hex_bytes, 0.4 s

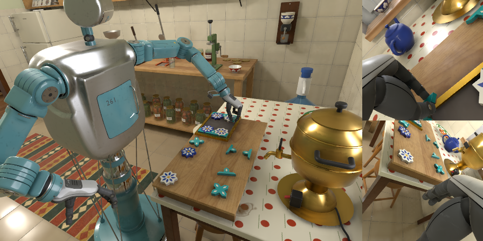R -289 498 411, 0 100 0, 88 0 48, 96, tips 15 -12 123, 21 106 124, 4 106 125. L 234 573 1011, -1 100 -2, -89 0 47, 0, tips 15 -38 124, 16 -58 125, 7 -45 62. Base. Camera 694, -4 48 87, 100 8 0

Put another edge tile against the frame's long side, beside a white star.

8008008008008008000008008008008008008008008008007EF80780D789961870FFF800800800800800800800800800800800800
